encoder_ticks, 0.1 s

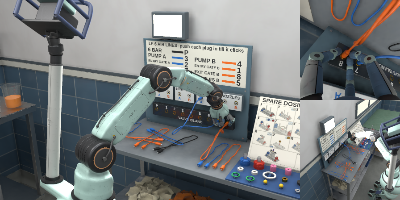R joints 8 37 72 25 30 -126, 721 -59 966, 56 11 -82, -19 98 0, 16, tips 0 -32 146, 7 3 146, -8 4 147. Torso joints 230. Base. Camera -728 -995 1677, 67 67 -32, 70 -71 -3
2143,2468,2867,2327,2391,609,16,0,-32,146,7,3,146,-8,4,147,230,0,0,2048

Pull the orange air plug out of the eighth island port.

2143,2467,2866,2326,2391,610,14,0,-30,146,5,2,146,-5,3,147,230,0,0,2048
